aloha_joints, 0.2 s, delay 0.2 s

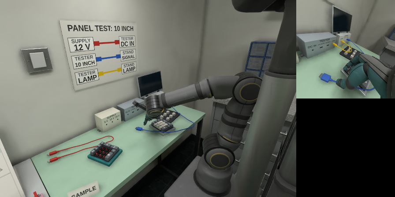R joints -29 -18 -3 131 -51 62 137, 403 28 64, 45 10 -89, 21 -98 0, 19, tips 13 17 104, 13 61 106, 6 36 62. Torso joints 337. Base. Camera -71 523 481, 63 -67 -39, -73 -68 -2
[-0.507, -0.312, -0.048, 2.292, -0.883, 1.081, 2.392, 0.23, 0.013, 0.017, 0.104, 0.013, 0.061, 0.106, 0.006, 0.036, 0.062, 0.337, 0.000, 0.000, 0.000]

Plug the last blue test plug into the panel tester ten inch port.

[-0.513, -0.301, -0.034, 2.307, -0.881, 1.073, 2.423, 0.24, 0.013, 0.017, 0.104, 0.013, 0.061, 0.105, 0.006, 0.036, 0.061, 0.337, 0.000, 0.000, 0.000]
